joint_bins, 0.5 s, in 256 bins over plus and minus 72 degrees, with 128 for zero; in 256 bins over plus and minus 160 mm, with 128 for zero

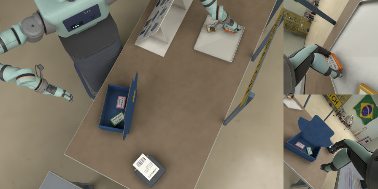R joints 79 103 -55 129 119 -55 24, 428 -239 1114, 11 9 -99, 76 64 14, 50, tips 13 8 104, 17 70 105, 4 71 105. L joints 69 89 -119 66 71 -22 73, 397 735 809, -17 20 -97, -75 -66 0, 63, tips 13 -3 105, 17 -80 107, 4 -77 106. Torso joints 240. Base. Camera 988 -50 2422, -29 9 -95, 47 88 -6

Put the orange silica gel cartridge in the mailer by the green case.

128 128 128 128 128 128 128 158 128 128 128 128 128 128 128 128 128 135 135 129 134 134 121 120 151 127 127 127 128 128 128 128 128 128 128 128 128 128
